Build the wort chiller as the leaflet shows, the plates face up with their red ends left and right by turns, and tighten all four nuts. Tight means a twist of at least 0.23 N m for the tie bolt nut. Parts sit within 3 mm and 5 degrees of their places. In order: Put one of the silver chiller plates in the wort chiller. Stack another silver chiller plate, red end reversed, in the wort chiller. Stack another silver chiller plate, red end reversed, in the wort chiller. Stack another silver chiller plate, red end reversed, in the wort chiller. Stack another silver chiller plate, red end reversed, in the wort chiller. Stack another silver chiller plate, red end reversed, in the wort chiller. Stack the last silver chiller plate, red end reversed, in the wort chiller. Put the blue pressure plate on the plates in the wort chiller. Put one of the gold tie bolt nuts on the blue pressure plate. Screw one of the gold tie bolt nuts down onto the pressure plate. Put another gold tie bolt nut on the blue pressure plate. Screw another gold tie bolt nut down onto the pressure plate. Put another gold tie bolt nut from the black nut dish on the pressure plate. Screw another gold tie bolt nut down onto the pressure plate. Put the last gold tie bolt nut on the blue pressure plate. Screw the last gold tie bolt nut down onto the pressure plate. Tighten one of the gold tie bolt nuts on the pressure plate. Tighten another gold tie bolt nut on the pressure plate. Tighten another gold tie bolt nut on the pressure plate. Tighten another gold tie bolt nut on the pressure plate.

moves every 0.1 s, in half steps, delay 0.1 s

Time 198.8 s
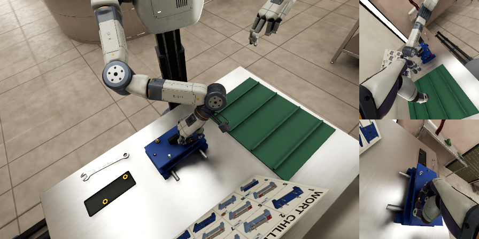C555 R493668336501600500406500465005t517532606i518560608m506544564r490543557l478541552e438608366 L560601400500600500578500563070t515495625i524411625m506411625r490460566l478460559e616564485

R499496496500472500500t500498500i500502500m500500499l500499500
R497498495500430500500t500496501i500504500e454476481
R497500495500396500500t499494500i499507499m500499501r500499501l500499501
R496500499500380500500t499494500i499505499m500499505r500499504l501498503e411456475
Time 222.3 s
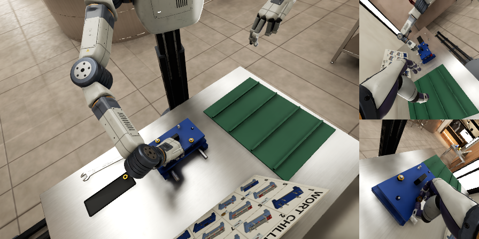C555 R473667320500600500556500583007t517531606i518562608m507543574r490540566l478539559e418599361 L560601400500600500578500563070t515495625i524411625m506411625r490460566l478460559e616564485

R497502497500592500500t500500499i500497498
R496500499501614498500t501507496i501490495m500500497r500500498l501500498
R496500499499616497500t502514492i503485491r500500497e383500536
R496498499499606497500t502512494i503487493m500500497l501500497
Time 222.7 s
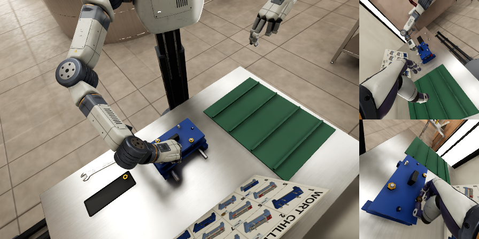C555 R473667320499600500591501542005t517532606i518561607m507543573r490540565l479539559e401601365 L560601400500600500578500563070t515495625i524411625m506411625r490460566l478460559e616564485

R496498499499590497500t502512495i503487494m500500497r500500497
R498498499501582498500t501510496i501488495m500500497r500500497l500500498
R499498502501578498500t501509496i499489495m500500497l500500498
R499500502499576497500t501508496i499490495m500500497r500500497l500500498e474516521
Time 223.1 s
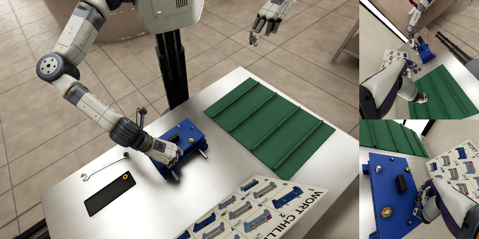C555 R472667319499600501597501477004t518533606i521560608m507543569r490540561l479539556e386598370 L560601400500600500578500563070t515495625i524411625m506411625r490460566l478460559e616564485

R499500502498574499500t501506497i502493496m500500497l500501498e486548531
R499500502500584500500t501505498i501494497m500500497r500501497l500501498e503580541
R500498500500598500500t501504498i501494497m500500497l500501498e524584537
R500498500498582499500t501503498i501495497m500501498r499501498
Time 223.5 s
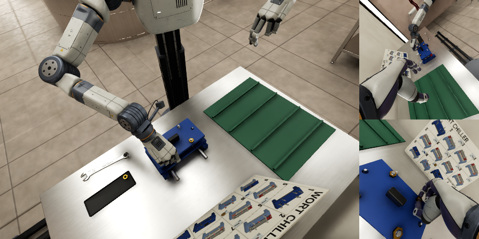C555 R472667320500600501571501430004t518533606i518560608m507543565r491540558l479540553e383606376 L560601400500600500578500563070t515495625i524411625m506411625r490460566l478460559e616564485

R501498498496542499500r499501499l500501499
R501498498497512501500t500503498m500501499l500501499
Rr500502499
hold
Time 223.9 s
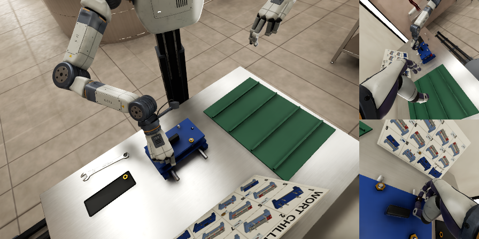C555 R471667320501600500541500409005t518533606i519560608m507544563r490542556l478541551e386614379 L560601400500600500578500563070t515495625i524411625m506411625r490460566l478460559e616564485

R503498499500498500500t500502499i500496498r500501500
R503498499500494500500t500501500i500499500r500499500
R503498499500482500500t500499500i500501500
R503500499500454500500t500497500i500504500r500499500e483470488
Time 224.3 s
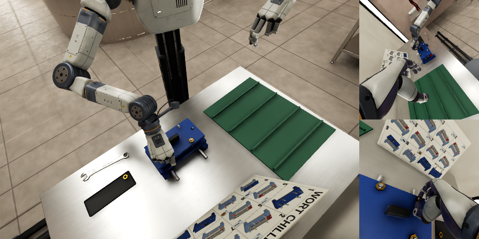C555 R472667320500600500542500409006t518532607i518560609m507545563r490543556l478542551e386613379 L560601400500600500578500563070t515495625i524411625m506411625r490460566l478460559e616564485

R503502499502428501500t500495500i500506500m500500501r500499501l500500501
R499500497500418500500t500494500i499506499m500499505r500499504l500500503
R499500497500416500500t499498499i499503499m500498507l500499503
R501500498500418500500m500499507r500499507l501498505
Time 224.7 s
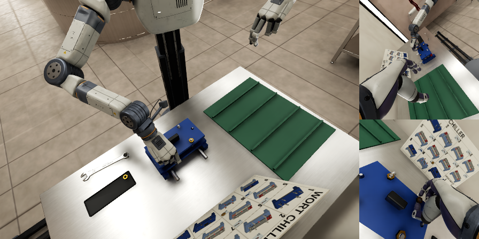C555 R472667320500600500576500435014t518527607i518566608m507544564r490541558l478542552e383607376 L560601400500600500578500563070t515495625i524411625m506411625r490460566l478460559e616565485

R502500501500420500500t500501500m500500506l500499503
R502500501500416500500r500500504
R502500501500410500500m500500503r500500502l500500502
R503500499501402498500
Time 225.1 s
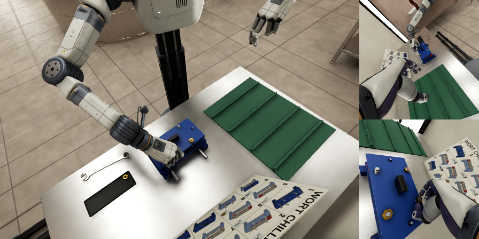C555 R472667320499600500599501486014t517527606i517567608m507543573r490540564l478540556e388604372 L560601400500600500578500563070t515495625i524411625m506411625r490460566l478460559e616565485

R502500501500390500500r500500501
R503500503500382500500l501500501
R503500503501376503500e642470458
R503500503501402503500
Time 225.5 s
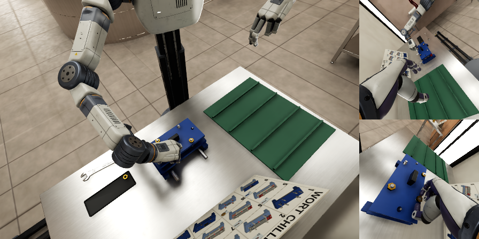C555 R472667320500600499582500558014t518527607i517567608m507543574r490540566l478540558e406604365 L559601400500600500578500563070t515495625i524411625m506411625r490460566l478460559e616565485

R500496500501450503500l500499501
R497500501499484502500
R496500501
hold
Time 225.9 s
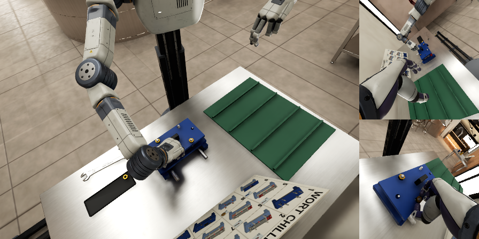C555 R473667320500600500549500587014t518527607i517567608m507543574r490540566l479539559e421600362 L560602400500600500578500563070t515495625i524411625m506411625r490460566l478460559e616565485

Rt500505500i501495500
hold
R503500499500504500500i501495500
R500500500500508500500t500502500i500496500
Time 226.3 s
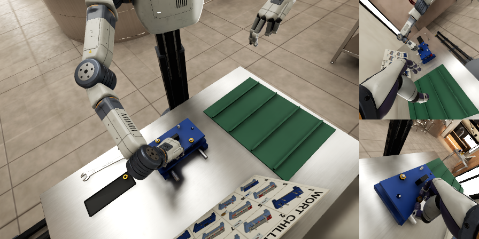C555 R473667320500600500549500587008t518530607i518563608m507543574r490540566l479539560e421600362 L560601400500600500578500563070t515495625i524411625m506411625r490460566l478460559e616565485

R498500499500518500500e479498500
R498502499500554500500t500500499i500497499
R497502497500594500500t501507495i502491495m500500498r500500498l500501498
R494502498500616500500t502514492i503486491m500500497r500500497l501500497e371518536
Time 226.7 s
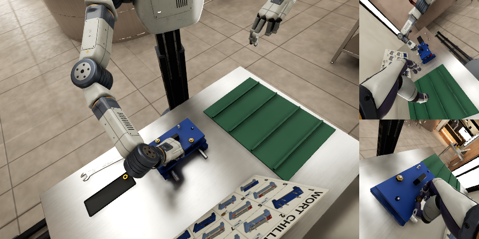C555 R473667320499600500564501577006t517531607i518561608m507543574r490540566l479539560e415601362 L560601400500600500578500563070t515495625i524411625m506411625r490460566l478460559e616564485

R494498498501620498500t502512494i503488493m500500497r500500497l501500497
R496496499499608497500t501512495i502487494m500500497r500500497l501501498
R497496501499596497500t501510496i501488494m500500497r500500497l501500498
R497498501499588497500t501509497i501489495m500500497r500500497l500500498
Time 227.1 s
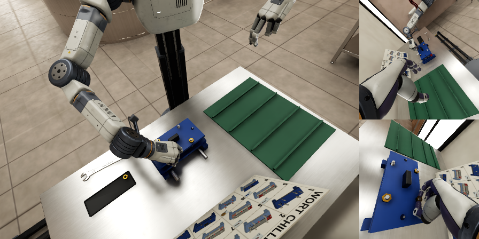C555 R472667319499600500600501509004t518533605i520560607m507543571r490540562l479540556e393603370 L560601400500600500578500563070t515495625i524411625m506411625r490460566l478460559e616564485

R498498499499584497500t501507497i502490495m500500497r500500497l500500498e457500524
R499498502499582497500t501506497i502491495m500500497r500500497l500500498e475532532
R501498503499584497500t501505497i501492496m500500497l500501498e494568544
R502498501499592497500t501504498i501493496m500500497r499501498l500501498e520600555
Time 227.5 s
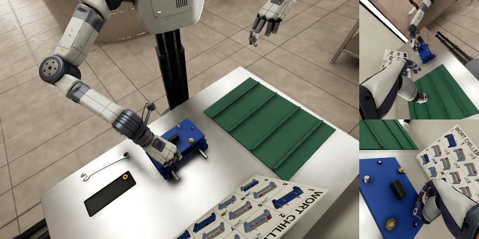C555 R472667320499600501588501452004t517533606i518560608m507543567r491540559l479540554e384604375 L560601400500600500578500563070t515495625i524411625m506411625r490460566l478460559e616564485

R500498500498600499500t501503499i501494497m500501498e539598548
R500498500498574499500m500501498r500501499l500501499
R501498498497536501500m500501499r500501499
R501498498499508502500i501494497m500501499r500502499
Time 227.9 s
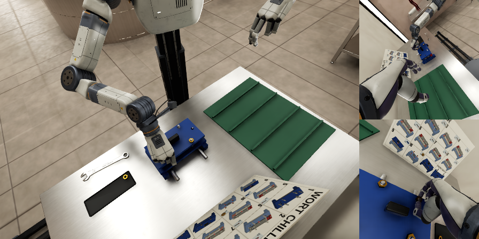C555 R472667320501600500544500410005t518533606i518560608m507544564r490541557l479541552e388621384 L560601400500600500578500563070t515495625i524411625m506411625r490460566l478460559e616565485

Rt501503498i501495497
hold
R503498499500498500500t500502499i500497498
R503498499500492500500t499500500i500499500
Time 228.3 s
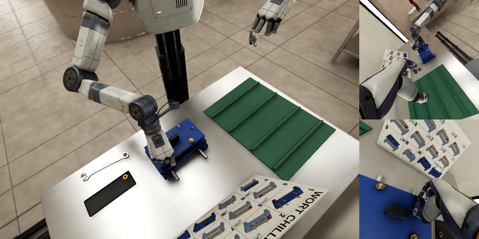C555 R471667320500600500541500409005t518532606i518560608m507545563r490542556l478541551e389622384 L560601400500600500578500563070t515495625i524411625m506411625r490460566l478460559e616565485

R503500499500476500500t500498500i500502500r500499500
R503500499500442500500t500496501i500504500
R503502499500414500500t500494500i499507499m500499502r500499501l500499501
R499500497500406500500t500495500m500499506r500498503l500499504e485448470
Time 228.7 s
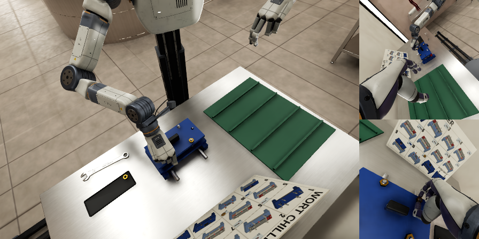C555 R472667320500600500558500419009t517530607i518562609m507545563r490542556l478541551e387619383 L560601400500600500578500563070t515495625i524411625m506411625r490460566l478460559e616565485

R499500497500408500500t500499499i500502499r500499506l500499503
R501498498500410500500m500500506l501499506
R502500501501408498500m500500506r500500503
R504500501501404498500r500500502
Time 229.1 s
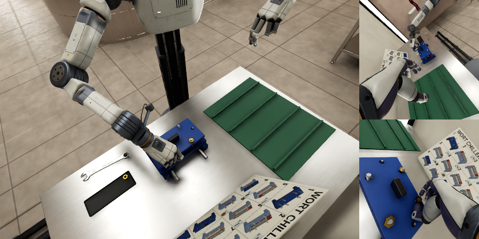C555 R472667319499600500595501470014t517527606i518567607m507544569r490540562l478540556e387611377 L560601400500600500578500563070t515495625i524411625m506411625r490460566l478460559e616564485

R503500499500396500500r500500502l500500502
R502500501500386500500r500500502
R504500501502380501500r500500502
R503500503502378501500m499500501e635456453
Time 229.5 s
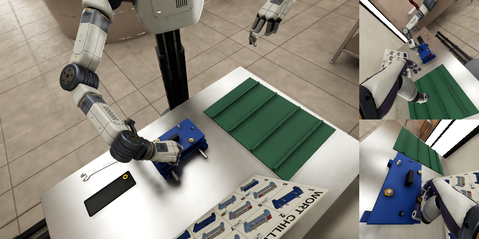C555 R472667319500600500591500541014t517527606i518567607m507544573r490540564l479539559e402609369 L560601400500600500578500563070t515495625i524411625m506411625r490460566l478460559e616564485

R503498503499406502500
R499496502499452502500
hold
hold
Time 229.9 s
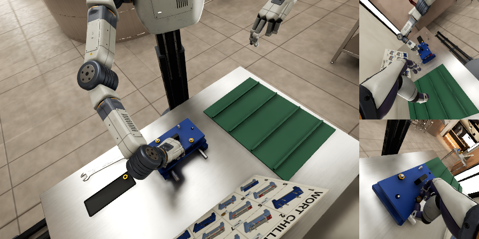C555 R473667320501600500550500587013t517527606i518567607m506544574r490540566l479539560e422603363 L560602400500600500578500563070t515495625i524411625m506411625r490460566l478460559e616565485

hold
hold
Rt500501500i500499500
R501500498500502500500t500505500i500495500
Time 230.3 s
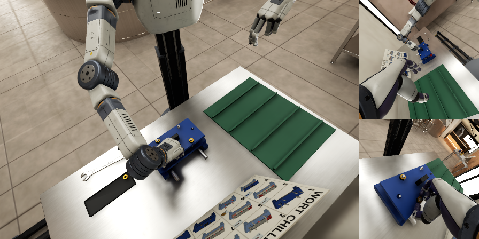C555 R473667320500600500549500587013t517527606i518567607m506544574r490540566l479539560e422602362 L559601400500600500578500563070t515495625i524411625m506411625r490460566l478460559e616565485

R498500499500504500500
R498500499500506500500i500495500
R500502500500516500500t500502500i500496500
R501502498500554500500i499500500
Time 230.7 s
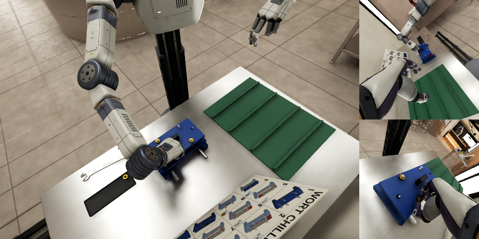C555 R473667320500600500551500586007t518532606i518562608m506544574r490540566l479539560e421603363 L560601400500600500578500563070t515495625i524411625m506411625r490460566l478460559e616565485

R499502497500596500500t500498500i500499500e390528529
R494500498500618500500t501505497i502493496m500500498r500500499l500500499
R494500500500620500500t502511494i503486493m501500497r500500497l500500497
R496498501499612497500t502514493i503485491m501500497l501500497
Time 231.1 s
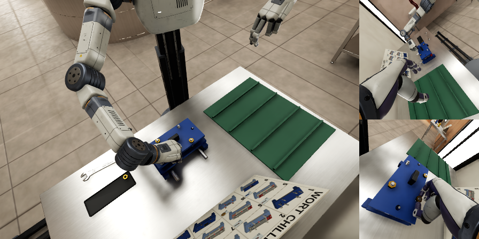C555 R473667319499600500589501546007t517531606i518562608m506544574r490540565l479540559e404607368 L560601400500600500578500563070t515495625i524411625m506411625r490460566l478460559e616564485

R498498499499602497500t502512495i502487493m500500497r500500497
R497498501499596497500i501488494m500500497r500500497l501501498
R499498502499594497500t503510496i500489495m500500497l500500498e465536543
R501498503499594497500t503508496i499490495m500500497r500500497l500500498e496576558
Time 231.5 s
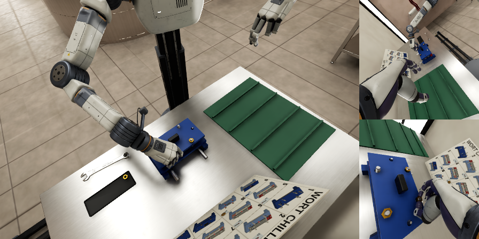C555 R472667319499600501597502474004t516533605i521560607m506544569r490540562l479540556e387609376 L560601400500600500578500563070t515495625i524411625m506411625r490460566l478460559e616564485

R499498502499598497500t503507497i499492496m500500497l500500498e522590562
R500500500498604499500t503506497i500493496m500500497r500501497l500501498
R501498498498586499500t502505497i501494496m500500497l500501498
R501498498497546501500t502504498i501494497l500501498
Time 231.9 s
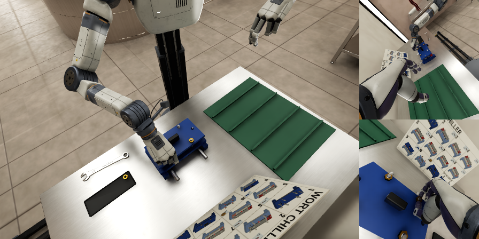C555 R472667320500600501559500419004t517533606i518560608m506544566r491540558l479540553e389624386 L560601400500600500578500563070t515495625i524411625m506411625r490460566l478460559e616564485

Ri501495497m500501498r499501499
Rl500501499
R501498498500500500500t502504498r499501499
Rt501503498i501497498
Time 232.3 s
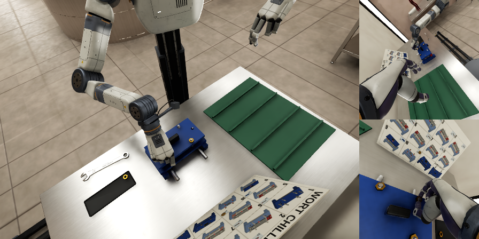C555 R471667320500600500541500409005t518533606i518560608m506545563r490541557l478541551e392627388 L560601400500600500578500563070t515495625i524411625m506411625r490460566l478460559e616564485

R503498499500494500500t500501500i500499500
R503498499500482500500t500499500i500501500r500500501l500499500
R503500499501448503500t500497500i500503500
R503502499501416503500t500495500i500505500
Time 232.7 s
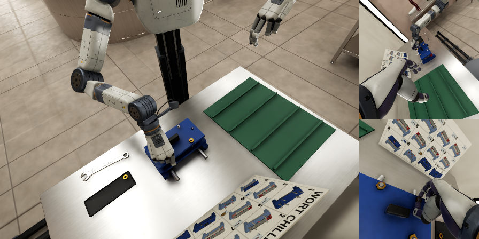C555 R472667320501600500545499411007t518532607i518561609m506545563r490542556l478542551e391626388 L560601400500600500578500563070t515495625i524411625m506411625r490460566l478460559e616564485

R501502498500402500500t499494500i499506499m500499505r500500502l500500503
R501500498501402498500t499496500i499504500m500499506r501497504l501499503
R501500498501404498500t500500499i500501500m500500506r500499506l501497504
R503500499500402500500t500502500m500500506r500500504l501498503
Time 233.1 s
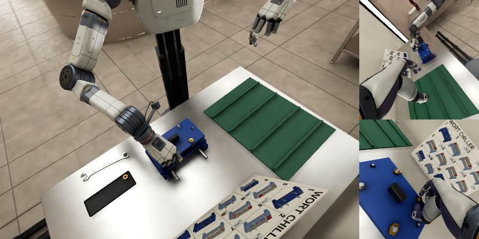C555 R472667320499600500589501454015t517525607i517567608m506544567r490541559l478541554e388618382 L560601400500600500578500563070t515495625i524411625m506411625r490460566l478460559e616564485

R504500501500396500500m500500505r500500502l501499503
R504500501503392499500t500501500r500500502
R504500501502388501500m500500502r500500502l500500502
R503500503502386501500r500500502
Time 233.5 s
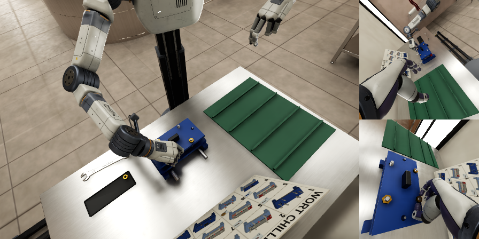C555 R472667319500600500597500523013t517527607i518567608m506544573r490540564l479538557e399614373 L560601400500600500578500563070t515495625i524411625m506411625r490460566l478460559e616564485

R503498503500402500500r500500502l500500501e598454456
R501498503502444501500l500501501
R497498501501480503500
hold
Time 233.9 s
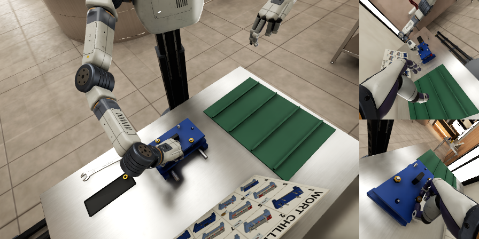C555 R473667320501600500565500576013t517528606i518567608m506544574r490540566l478539559e417606365 L560602400500600500578500563070t515495625i524411625m506411625r490460566l478460559e616564485

hold
hold
hold
Rt500505500i500495500
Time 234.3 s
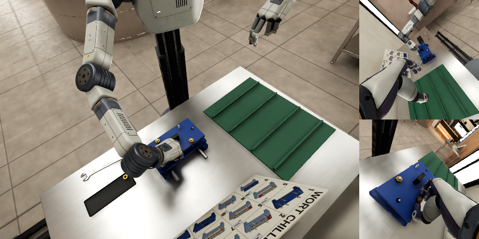C555 R472667320500600500564500577013t517528606i518567608m506544574r490540566l478539559e417606365 L559601400500600500578500563070t515495625i524411625m506411625r490460566l478460559e616564485

R500500500500504500500
R500500500498508499500i500495500
R498502499500516500500i500496500
R498502499500548500500t500499500i500499499
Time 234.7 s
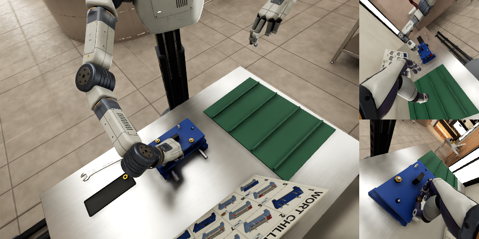C555 R473667320500600500566500575007t517532606i518562608m506544574r490540566l478539559e416606365 L560601400500600500578500563070t515495625i524411625m506411625r490460566l478460559e616564485

R499502497500584500500t501504497i501493496m500500499r500500498l501500499
R496500499500606500500t502511494i503488493m500500497r500500497l501500497
R494498498498612499500t502513493i503486492r500500497e394522548
R496498499499610497500t501511495i502488494m500500497r500500497l501500497
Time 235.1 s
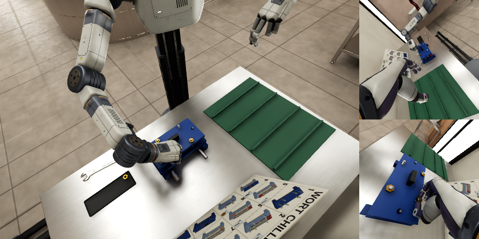C555 R473667320499600500593501536005t517532605i519560607m507544573r490540565l479539558e402612371 L560602400500600500578500563070t515495625i524411625m506411625r490460566l478460559e616564485

R497498501499606497500m500500497r500500497e433526550
R499498502499606497500t501509496i500489495m500500497r500500497l500500498e467558563
R497498501499606497500t501507497i501491496m500500497r500500497l500500498e497574566
R498498499498610499500m500500497l500500498
